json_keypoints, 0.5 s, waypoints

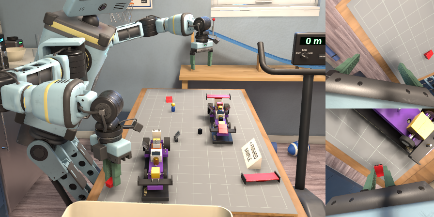R 227 -648 40, 0 0 -100, 72 -69 0, 21. L 604 260 142, 0 0 -100, -80 -59 0, 110. Base. Camera 334 -1452 528, 4 94 -34, 100 -4 -1
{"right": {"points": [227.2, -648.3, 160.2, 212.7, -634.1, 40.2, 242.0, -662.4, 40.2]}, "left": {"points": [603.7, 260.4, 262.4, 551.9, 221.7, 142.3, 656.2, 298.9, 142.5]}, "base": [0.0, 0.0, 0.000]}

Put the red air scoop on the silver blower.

{"right": {"points": [252.7, -620.3, 187.0, 250.0, -610.9, 67.0, 255.9, -630.2, 67.0]}, "left": {"points": [603.7, 260.6, 262.3, 551.8, 221.9, 142.2, 656.1, 299.1, 142.4]}}
